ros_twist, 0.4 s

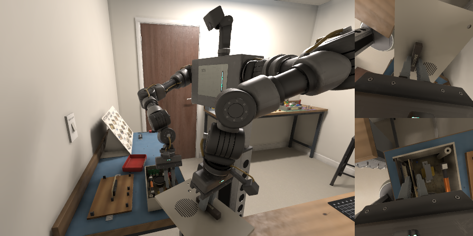R 474 132 60, 13 36 -92, 95 -32 1, 16. L 501 377 172, 1 -20 -98, 100 6 0, 15. Base. Camera 762 637 518, -52 -81 -27, -84 54 0

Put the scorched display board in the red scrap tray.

right_twist: {linear: {x: 0.001, y: 0.000, z: -0.001}, angular: {x: 0.00, y: 0.00, z: 0.00}}
right_gripper: {position: 0.000}
left_twist: {linear: {x: 0.000, y: 0.000, z: 0.000}, angular: {x: 0.00, y: 0.00, z: 0.00}}
left_gripper: {position: 0.000}
cmd_vel: {linear: {x: 0.000, y: 0.000}, angular: {z: 0.000}}
